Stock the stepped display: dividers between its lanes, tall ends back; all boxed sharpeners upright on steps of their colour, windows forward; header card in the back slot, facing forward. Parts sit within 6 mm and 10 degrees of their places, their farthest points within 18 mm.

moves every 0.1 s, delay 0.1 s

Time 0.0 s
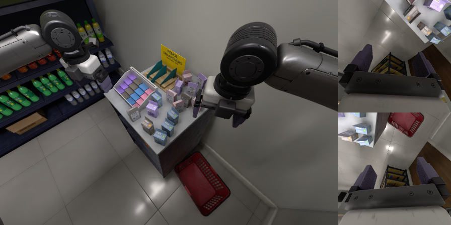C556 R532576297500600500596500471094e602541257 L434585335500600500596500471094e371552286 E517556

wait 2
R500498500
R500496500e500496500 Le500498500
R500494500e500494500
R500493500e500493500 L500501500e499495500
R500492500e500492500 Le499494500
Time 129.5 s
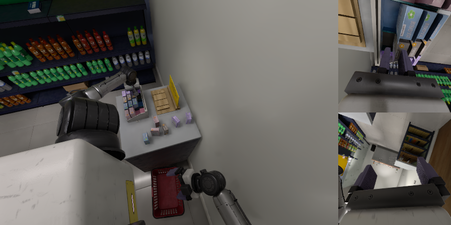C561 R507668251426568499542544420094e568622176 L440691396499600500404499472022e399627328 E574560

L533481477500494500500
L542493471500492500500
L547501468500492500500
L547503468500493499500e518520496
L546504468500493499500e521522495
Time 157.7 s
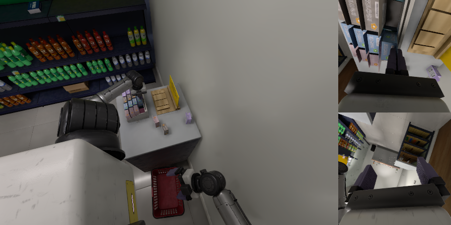C560 R499665253426568499542544420094e559619177 L445687386500600500596500528001e394632323 E574560

L500501500500500500500
hold
hold
hold
hold
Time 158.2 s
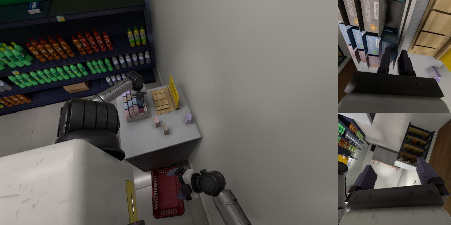C560 R499665253426568499542544420094e559619177 L445689386500600500596500528022e395632322 E574560

hold
L500490500
L501480499
L508472497
L519470493500501500500e500493510
L536481488500502500500
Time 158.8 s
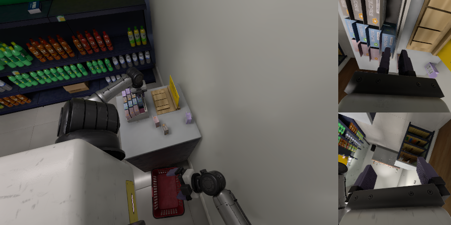C560 R499665253426568499541544420094e560619177 L446681385500600500596500528022e393630323 E574560

L548495484500503500500
L553504481500503500500
L554507481500503500500
L553508481499502500500
L553508481499502500500
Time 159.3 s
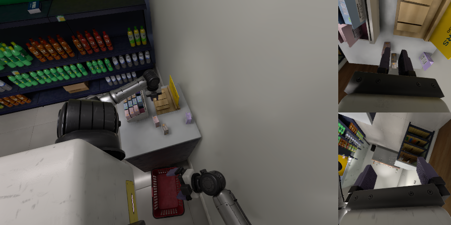C560 R499665253426568499542544420094e559619177 L473679376500600500597500523022e404634329 E574560

L552509482500503500500
L552510482500503500500
L553512481500503499500
L553512481500503499500
L551513482500503500500
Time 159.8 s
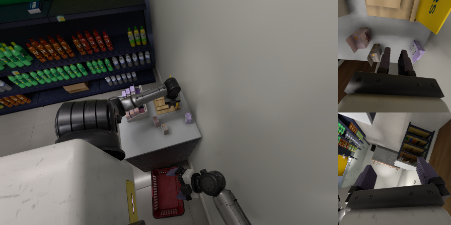C560 R499665253426568499542544420094e559619177 L498683367500600500598500519022e424642333 E574560

L548514483500502500500
L541514485500502499500
L532513488
L520510493500501500500
L510508496
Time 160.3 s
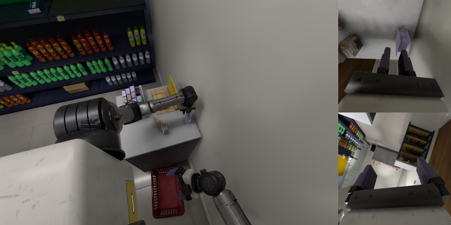C560 R499665253426568499542544420094e559619177 L523691358500600500599500515022e445647331 E574560

L503504499
hold
L500500500
hold
L500501500
L500507500
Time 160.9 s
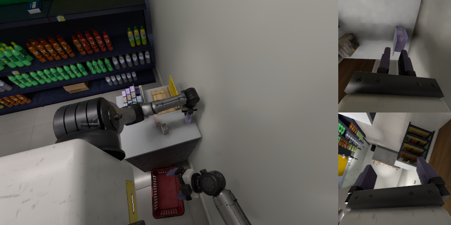C560 R499665253426568499542544420094e559619177 L525693358500600500599500515022e448648330 E574560

L500514500500501499497
L500520500500501499496
L500522500
L500517500500500500497
L500510500
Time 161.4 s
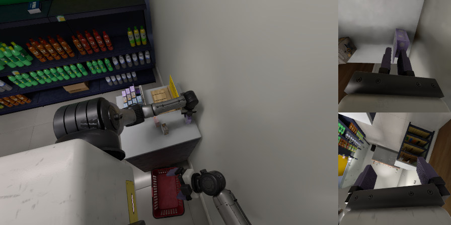C560 R499665253426568499542544420094e559619177 L525700358500600500599500514018e448649329 E574560

L500505500500500500497
L500502500
L500500500500500500497
hold
L500499500500500500497
